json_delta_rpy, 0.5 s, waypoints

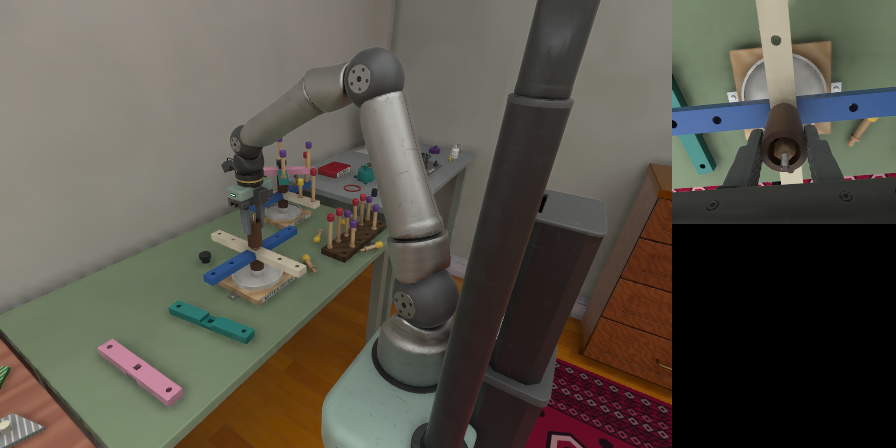R 524 -55 175, 0 0 -100, 0 -100 0, 36. Base. Camera -98 526 618, 48 -75 -46, -83 -55 4

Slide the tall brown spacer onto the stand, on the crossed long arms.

{"arm": {"position": {"x": -0.3, "y": 0.0, "z": -13.4}, "rotation": {"roll": 0.0, "pitch": -0.2, "yaw": 0.0}, "grip": 0.00}, "base": {"forward": 0.0, "left": 0.1, "turn_left": 0.0}}
